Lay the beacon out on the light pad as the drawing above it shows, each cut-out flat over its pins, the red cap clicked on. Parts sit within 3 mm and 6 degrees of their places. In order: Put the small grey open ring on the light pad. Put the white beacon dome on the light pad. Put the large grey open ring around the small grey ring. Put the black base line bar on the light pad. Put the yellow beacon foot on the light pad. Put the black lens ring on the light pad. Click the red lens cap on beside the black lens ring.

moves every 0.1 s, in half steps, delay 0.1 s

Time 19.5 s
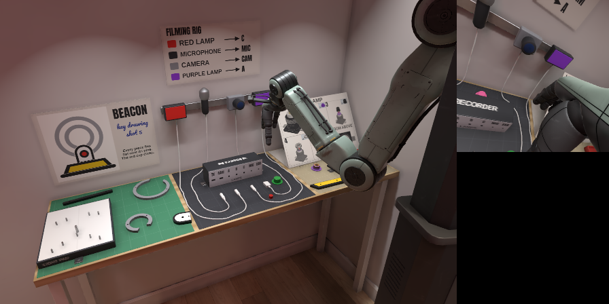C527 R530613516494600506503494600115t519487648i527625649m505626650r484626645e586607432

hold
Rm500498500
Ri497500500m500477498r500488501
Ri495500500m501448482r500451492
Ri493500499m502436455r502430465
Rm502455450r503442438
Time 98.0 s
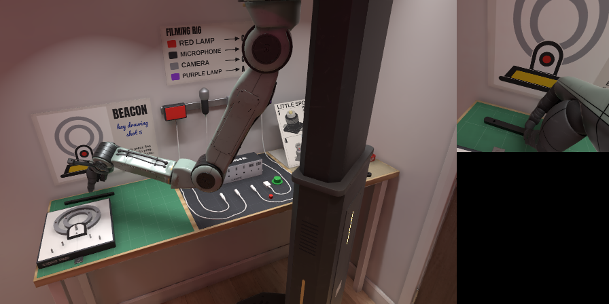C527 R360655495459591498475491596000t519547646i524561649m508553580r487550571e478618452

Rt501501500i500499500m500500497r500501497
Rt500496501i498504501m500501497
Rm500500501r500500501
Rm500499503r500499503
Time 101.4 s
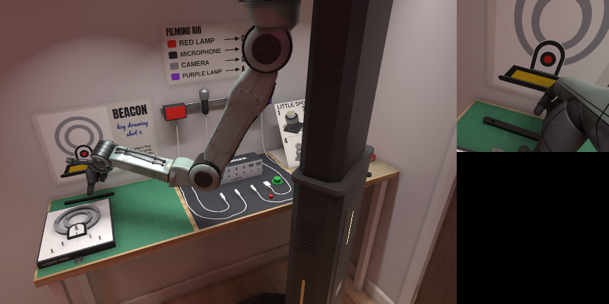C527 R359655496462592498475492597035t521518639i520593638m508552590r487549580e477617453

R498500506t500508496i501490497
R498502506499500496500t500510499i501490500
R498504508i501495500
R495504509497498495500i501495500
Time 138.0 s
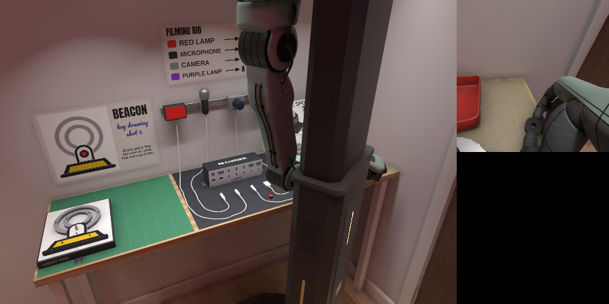C527 R643673530513592537596498472013t523533628i523578630m508551586r487548576e538624459

R500480500r500501497
R500476500m500501498
R500476500
R500484500
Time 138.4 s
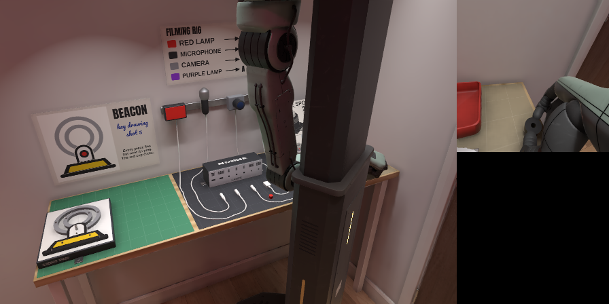C527 R643669530513592537596498472013t523533629i523578631m508552582r487549572e538624459

R500494500
hold
hold
R480494489
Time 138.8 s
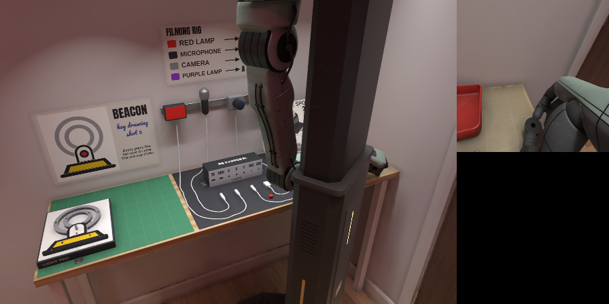C527 R643667530513592537596498472013t523533629i523578631m508553582r487549572e538624460

R458486480501498498500
R432480484499494497500
R411474495497492497500
R401476506496492494500t500502499i501497499m500500499r500501500
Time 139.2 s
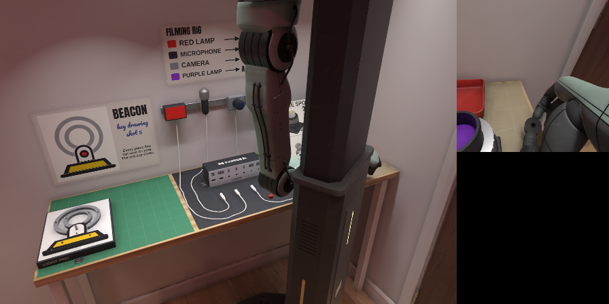C527 R629663527514592536597495475013t523533629i523578631m508553582r487549572e528627452

R398478518496490494500i501496499m500500498r500501499
R396478523495488496500m500501497r500501498
R398480524496486499500t500503498i500495498m500501497r500501497
R399482526496486499500m500501497r500501497
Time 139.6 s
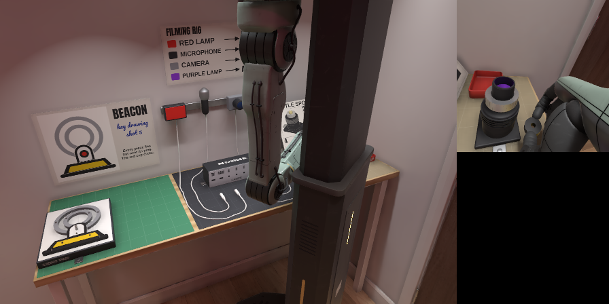C527 R609658531515593534598491482013t523533629i524577631m508553579r487550571e521627445

R398482528494486498500
R397484528494486498500t500502499m500500498r500501498
R397484528496486499500
R397486526496484501500
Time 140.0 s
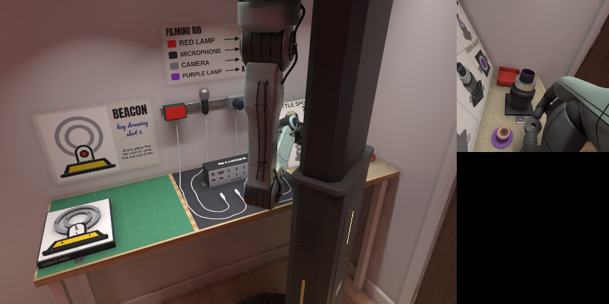C527 R583654536515594532599487493013t523534629i523577631m508554576r487552568e518627437

R398486524496484501500
R397488521495484503500
R395488519495482503500
R394490516497480503500
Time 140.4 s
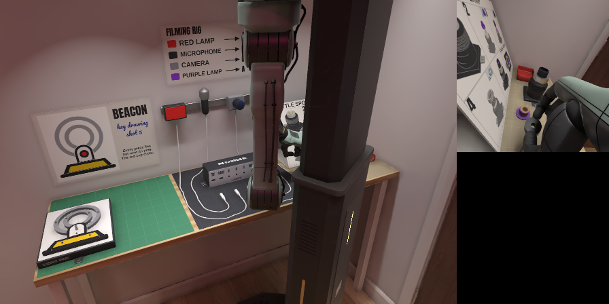C527 R563651540512594531599486504013t523534629i523577631m508554576r487552567e519627435

R393492512496482505500
R394492510494482504500
R393494508494480504500
R394496504496480505500
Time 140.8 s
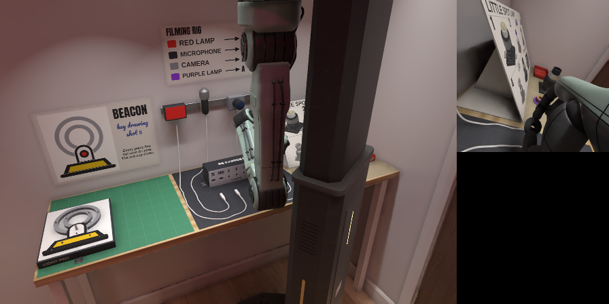C527 R537649542507596529597488519013t523534629i523577631m508554576r487552567e522627436

R393496499498478508500
R394496495498478508500
R393498493498480508500
R394500491498480508500
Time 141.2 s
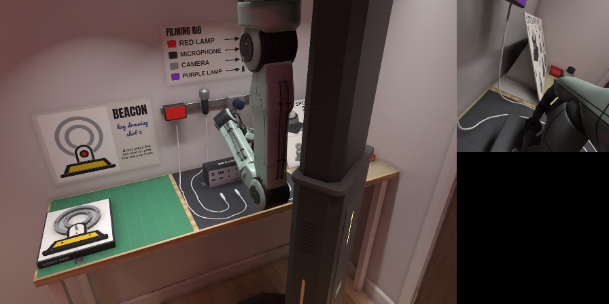C527 R513648541499596528594491534013t523534629i523577631m508554576r487552567e523627439

R395502487497478510500
R394502483497478510500
R395502479498478508500
R397502475499478508500
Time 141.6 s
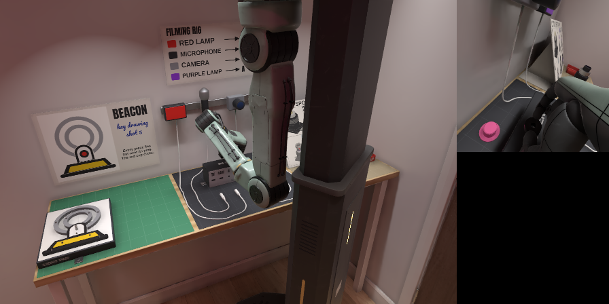C527 R493648538492596527589495546013t523534629i523577631m508554576r487552567e523627442

R397504473499480510500
R398504469499480508500
R397504467501480509500
R398504463501480509500
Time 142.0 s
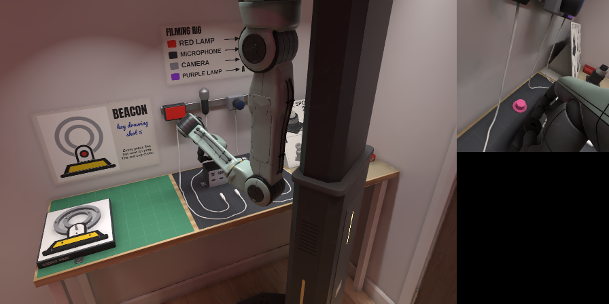C527 R467649530482595525580499560013t523534629i523577631m508554576r487552567e520627445

R402506460499480508500
R402506458501480509500
R403506454501482509500
R405506450501482509500
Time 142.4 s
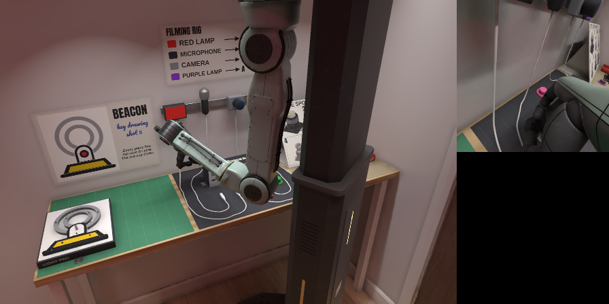C527 R446650520474594524571502571013t523534629i523577631m508554576r487552567e515627447

R405504449502484507500
R408506445502484507500
R409506443502484507500
R410504440501486504500
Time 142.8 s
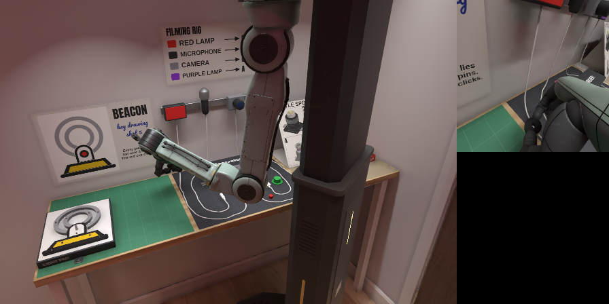C527 R428651510468592523563502577013t523534629i523577631m508554576r487552567e510626448

R411504438501488503500
R414504435501488503500
R417504431501488503500
R418502429501490503500
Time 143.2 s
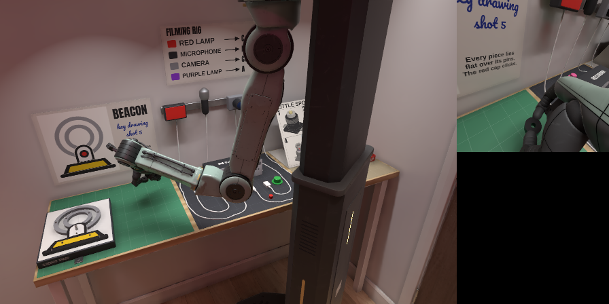C527 R407652494464591522555501583013t523534629i523577631m508554576r487552567e496624447

R420502428501492503500
R423502427500492500500
R424502423500492500500
R424502421501492498500
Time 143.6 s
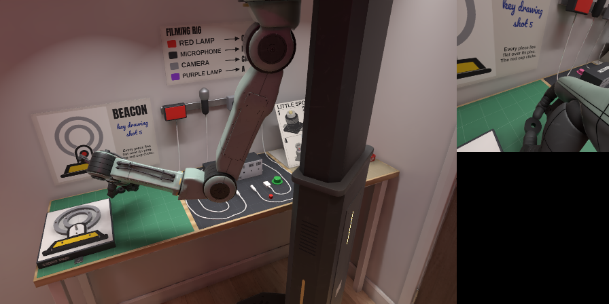C527 R390652477463590522551500586013t523534629i523577631m508554576r487552567e483620442

R429502420499494497500
R431502419499496497500
R434506418499496497500
R440510418499496497500
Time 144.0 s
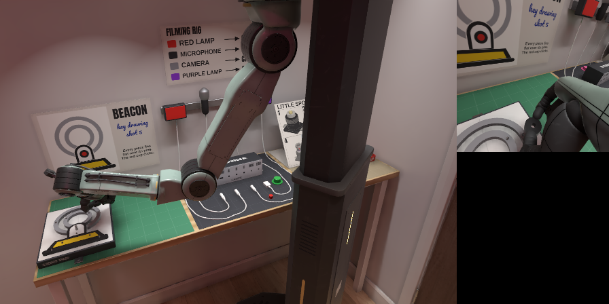C527 R374654459465591521548498588013t523534629i523577631m508554576r487552567e467612434

R450514421499496497500
R468518437
R484518457499498497500
R496512480
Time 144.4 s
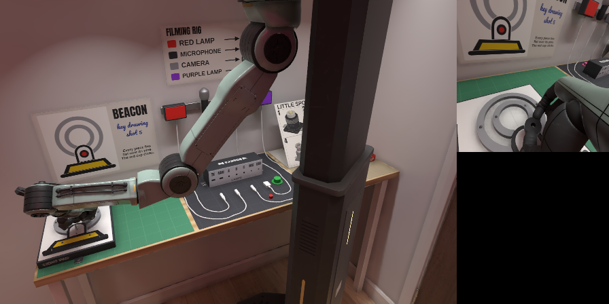C527 R367658445467592521547497588013t523534629i523577631m508554576r487552567e458604427

hold
Ri501496499
R500500500t500500499i500498499m500500502r500499502
Rm500499503r500498503
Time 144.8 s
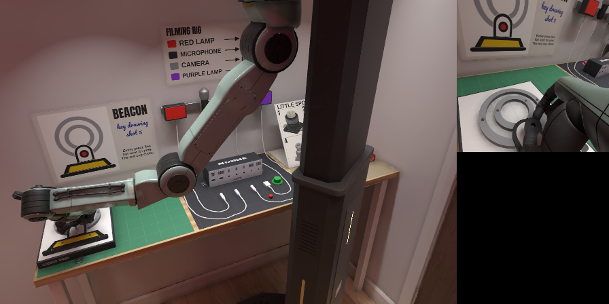C527 R367658444467592521546497589013t523533629i523578631m508554576r487552568e458604427

R500502500m500499504r500498504
R500506500498500499500m500499504
R499510502
R499510502
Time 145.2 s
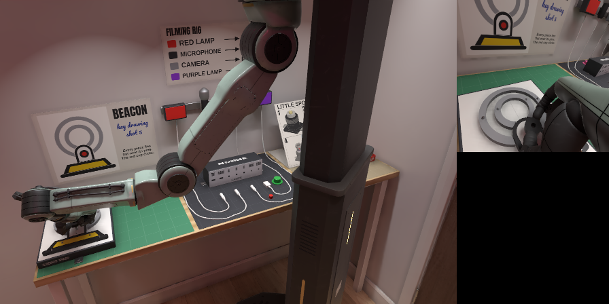C527 R367659444467592520546498589013t523533628i523578631m508552581r487550572e458604427

R500510500
R500510500
R500510500
R500508500
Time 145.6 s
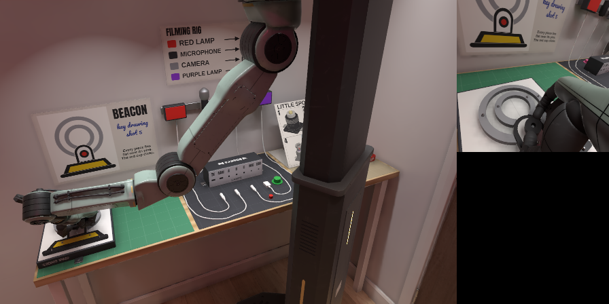C527 R367661444467592520547498588013t523533628i523578631m508552581r487550572e457603427

R500504500
hold
hold
R500506500
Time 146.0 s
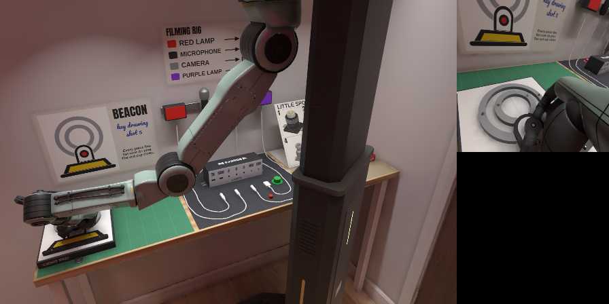C527 R367662444467592520546498589013t523533628i523578631m508552581r487550572e457603427

R500512500r500500501
R500510500i500499500
Rt500499500i500501500r500500499
Rr500500499
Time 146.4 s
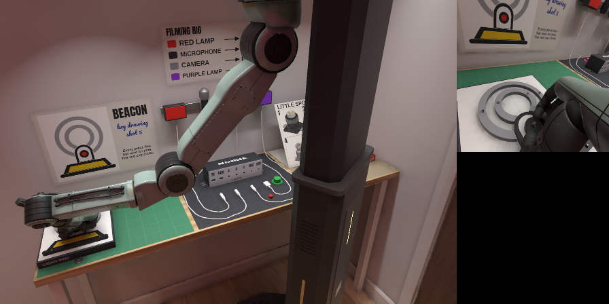C527 R367664444467592520546498589013t523533628i523578631m508552581r487550572e457603427

Rt500498500i500501500
Ri500501500
Rt500497500i500503500
Rt500498500
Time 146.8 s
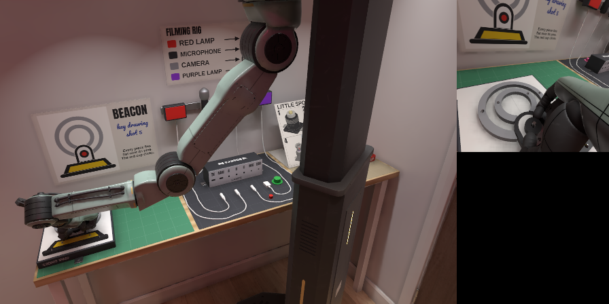C527 R367664444467592520546498589018t523530628i523581631m508552581r487550571e457603427

Rt500499500i500503499m500500503r500499503
Rt499500500m500500505r500499505
R500498500m500500506r500499506
R500492500r500500505
R502484501t500501500i500499500m500500503
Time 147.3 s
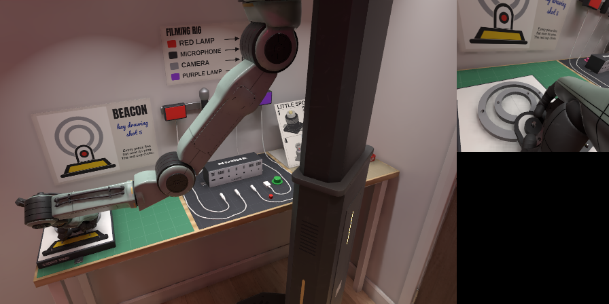C527 R367664444467592520546498589019t522529628i523583630m508552586r487548576e457603427

R511472512501496498500t500505500i500496500r500500502
R521464528503492499500
R530462543503488497500t500501500i500500501
R539462555504484495500t500501500i500499500m500500499r500500499
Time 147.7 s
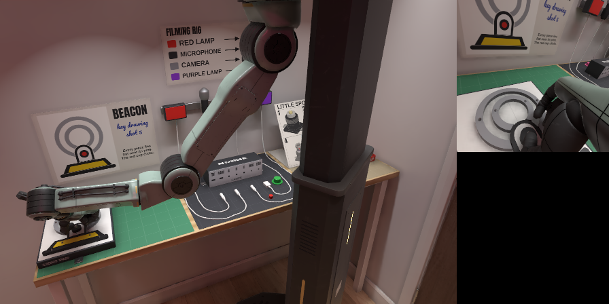C527 R369658447467592519543497590014t522533628i523580630m508552589r487548580e461607429

R545464563504480495500t500498500i500499500m500500501r499500500
R551466571504478493500t500502500i500498500r500500501
R557466577505474491500t500501500i500498500m500501500r500500499
R560468580505472491500i500499500r501500500
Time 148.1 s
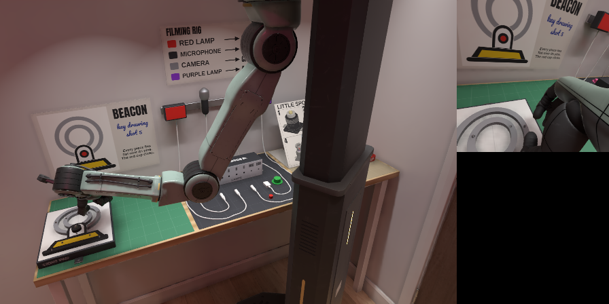C527 R380649462469594516527493596013t522533628i523579630m508552590r486548580e479618438

R563470579506474494500i500498500m500500499r500500499
R565470580506474494500i500500501m500500501r500500501
R565472580506472494500i500500501
R567474578506472494500i500501500
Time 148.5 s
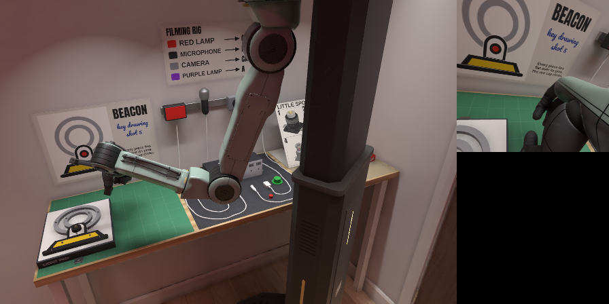C527 R392643477471595513508489599012t522534628i523578631m508553589r487548579e491623443

R569476575506472494500i500500499
R571478573506472494500
R574478572506472494500
R574480570509472492500
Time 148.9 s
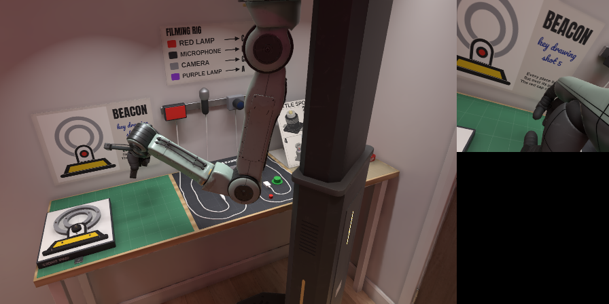C527 R407637494473596510485486598012t522534628i523578630m508553590r487548580e507626447

R575482566509474492500
R573484559506476494500
R571488552506478496500
R571490548506478494500
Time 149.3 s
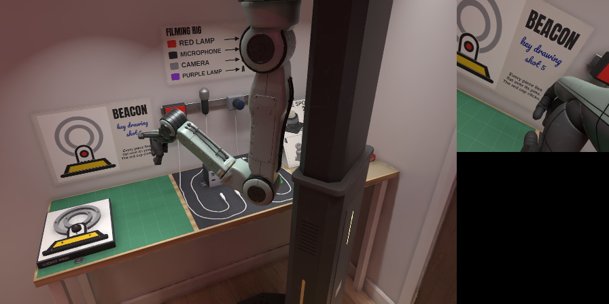C527 R424633509476597509464483592012t522534628i523578630m508553590r487548580e519627445

R571492546506478494500
R570492544506480494500
R570496537506482494500
R571496535506482494500
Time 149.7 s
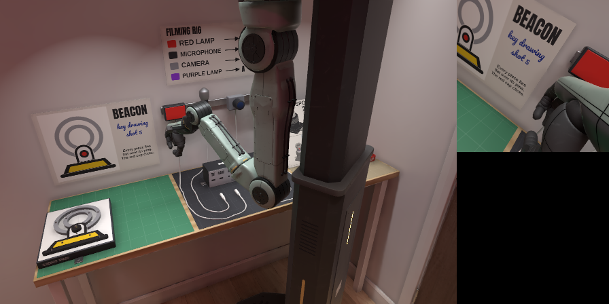C527 R440631520478597509448481583012t522534628i523578630m508553590r487548580e524627441

R574498532505482491500
R577502529505480491500
R579504528505482491500
R583506522505482491500
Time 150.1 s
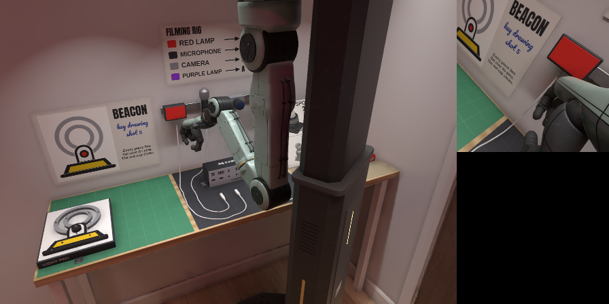C527 R456631527482598510435481574012t522534628i523578630m508553590r487548580e524627438

R587508517506482489500
R592514513506484487500
R594520507506484487500
R595524497506486487500
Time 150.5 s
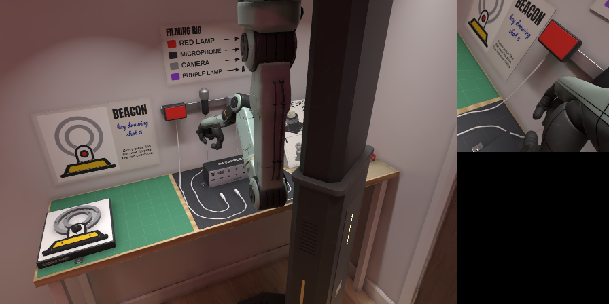C527 R476633531487598512424482563012t522534628i523578630m508553590r487548580e522627437

R597530487504488487500
R596536476505492485500
R590540468505494485500
R584544460503498484500
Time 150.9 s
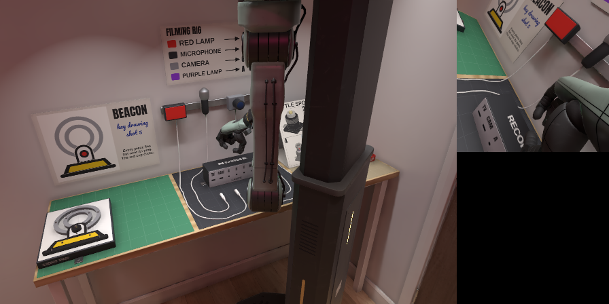C527 R497639529493598517418485555012t522534628i523578630m508553590r487548580e518626432

R580546454503500484500
R574550446503502484500
R569552442503504484500
R561552440504506487500
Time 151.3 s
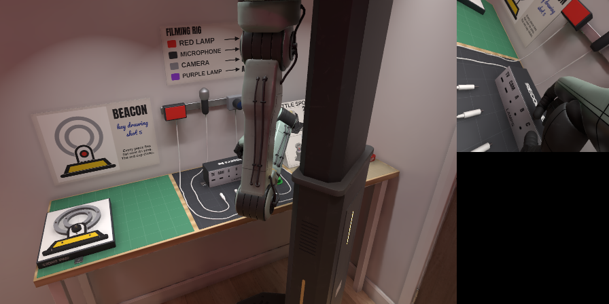C527 R516649519502598521416490553012t522534628i523578630m508553590r487548580e510624422

R554550442504508489500
R546548443502508488500
R541548446502506488500
R533546450501506490500
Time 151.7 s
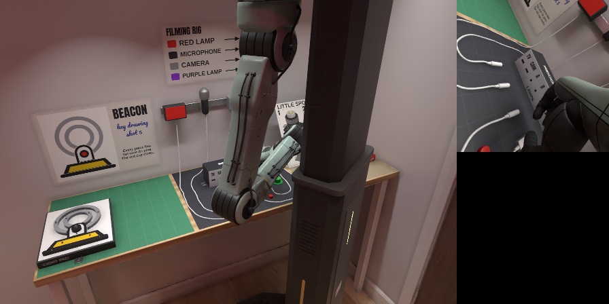C527 R530660506511596526418494557012t522534628i523578630m508553590r487548580e491618416

R524540457500506494500
R514532469497504495500
R505518485
hold
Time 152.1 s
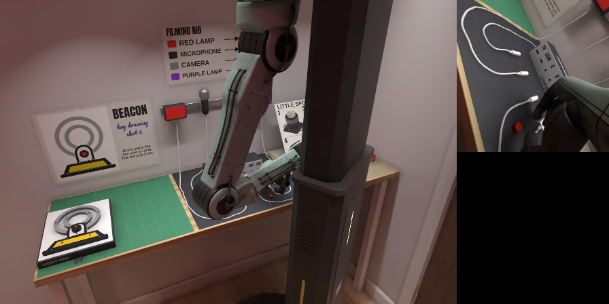C527 R534667498516595527420496560012t522534628i523578630m508553590r487548580e483617418

hold
R501500498
R501500498500500500500
R500500500
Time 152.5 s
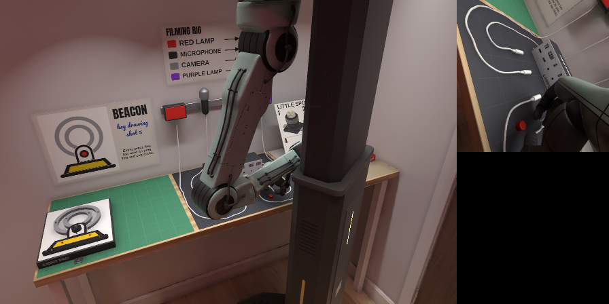C527 R535668498516595526420497560012t522534628i523578630m508553590r487548580e483616418

R499504497
R494514492
R493520489
R496522492
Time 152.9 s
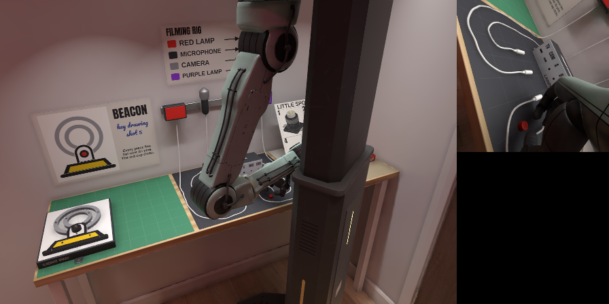C527 R534669497516595526420497560012t522534628i523578630m508553590r487548580e482616418

R499518497
hold
R500502500
Rt500501500i500499500
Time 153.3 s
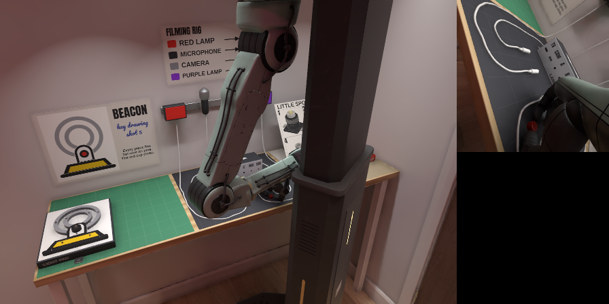C527 R533673496516595526420497560012t522534628i523578630m508553590r487548580e481615418

Rt500504500i501496500
Rt500505500
Ri500495500
Ri500496500
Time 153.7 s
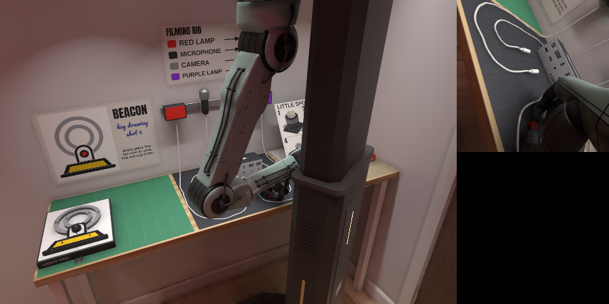C527 R533673496516595526420497560007t522538628i524575630m508553590r487548580e481615418

Rt500501500i500496500
Rt500501500i501496500
Rt500498500i500499500
Rt500501499i500498499m500500498r500500498
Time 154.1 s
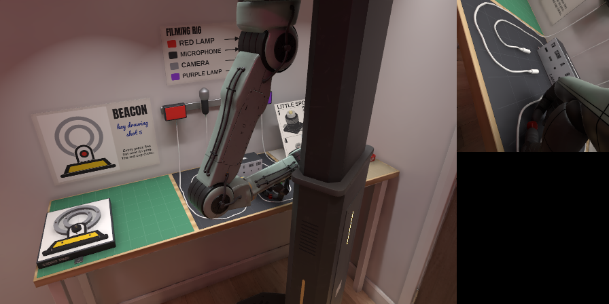C527 R533673496516595526420497560004t522539629i524571630m508553590r487548580e481615418

Rt500503498i500498498m500499496r500500496
hold
R500496500t500503499i500497499m500500496r500500496
R500490500t500502500i500498500m500500496r500500497
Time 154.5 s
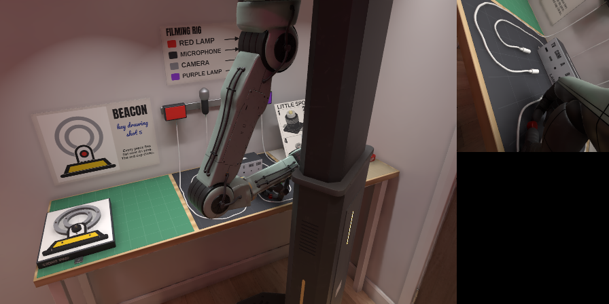C527 R533673496516595526420497560003t522539628i524571629m508552586r487548576e481615418

R500484500m500500496r500500497
R500482500m500500497r500501498
R500478500
R500476500
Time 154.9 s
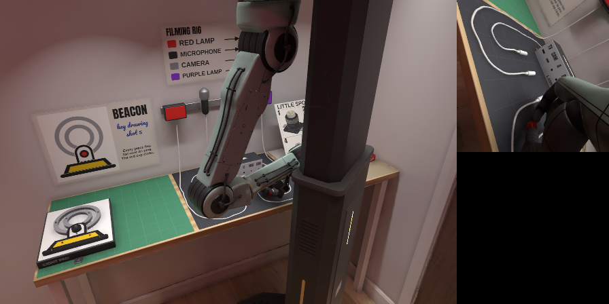C527 R533669496516595526420497560003t522539628i524571630m508552581r487549573e481615418

R500484500
hold
hold
R491482514499492502500
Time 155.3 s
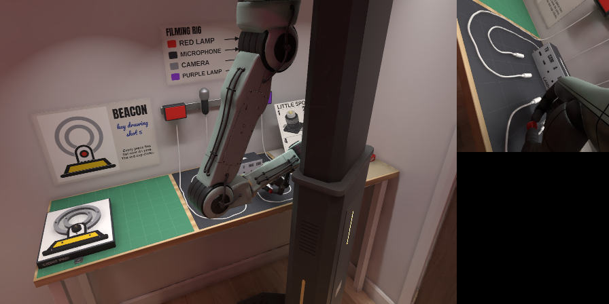C527 R533667496516595526420497560003t522539628i524571630m508552581r487549572e481615418

R483464528499486504500
R473460540499480504500
R464464547498476506500
R456464551498472506500t501503499i501497499
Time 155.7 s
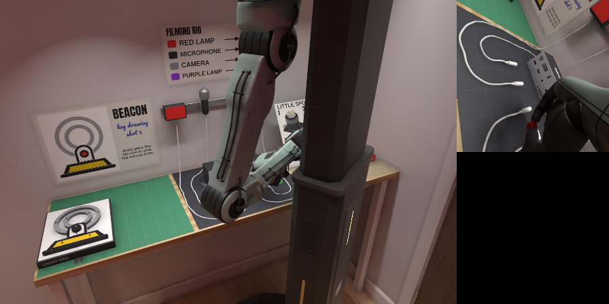C527 R528660503511596527413496550003t522539628i524571630m508552581r487549572e490618416

R448464551500468506500t501504499i501496499m500501499r500501498
R438466549499466508500m500501497
R432468543499464508500i500496498r500501497
R426472535501462509500t500505498i500495498m500501497r500501497
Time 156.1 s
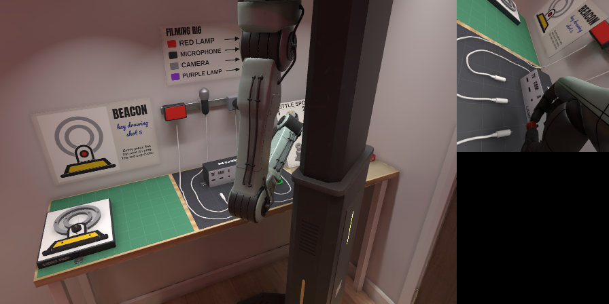C527 R515652513501596527404494528003t523540628i525570631m508553579r487550571e507623420

R419476524501464509500t501505498
R412478514501464509500m500500498
R409480502502462507500
R405484495502462507500
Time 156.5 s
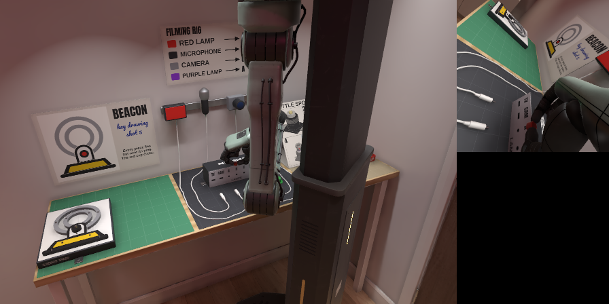C527 R496647518490596526401490500003t523540628i524570631m508554576r487551568e517626429

R401488487502464507500
R400490478502464507500
R400492472502466507500
R400496466502466507500
